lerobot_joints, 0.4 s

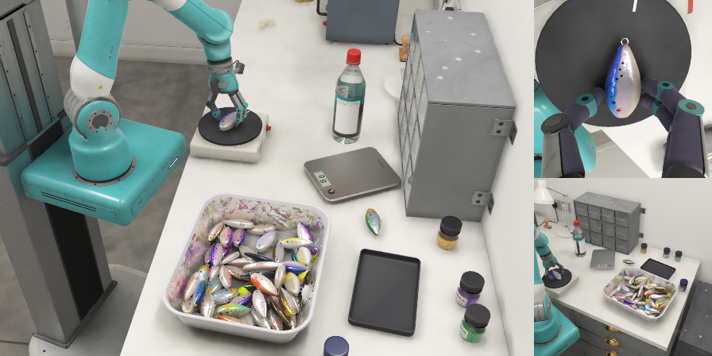R joints -52 13 123 -29 51 54, 282 219 70, 16 -9 -98, 98 -7 17, 36, tips 0 -26 122, 10 24 123, -10 23 123. Torso joints 523. Camera 844 -917 936, -29 71 -64, 93 38 0
{"j1.pos": -52.3, "j2.pos": 12.7, "j3.pos": 123.1, "j4.pos": -28.8, "j5.pos": 51.1, "j6.pos": 54.1, "grip.pos": 34, "thumb_x.pos": 0.0, "thumb_y.pos": -26.2, "thumb_z.pos": 121.8, "index_x.pos": 9.7, "index_y.pos": 24.5, "index_z.pos": 123.1, "middle_x.pos": -9.7, "middle_y.pos": 23.3, "middle_z.pos": 123.5, "t1.pos": 523.3}

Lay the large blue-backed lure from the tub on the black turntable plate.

{"j1.pos": -52.6, "j2.pos": 13.0, "j3.pos": 122.9, "j4.pos": -29.4, "j5.pos": 51.5, "j6.pos": 54.6, "grip.pos": 55, "thumb_x.pos": 0.0, "thumb_y.pos": -40.8, "thumb_z.pos": 121.6, "index_x.pos": 9.7, "index_y.pos": 32.5, "index_z.pos": 123.1, "middle_x.pos": -9.7, "middle_y.pos": 32.3, "middle_z.pos": 123.4, "t1.pos": 523.2}
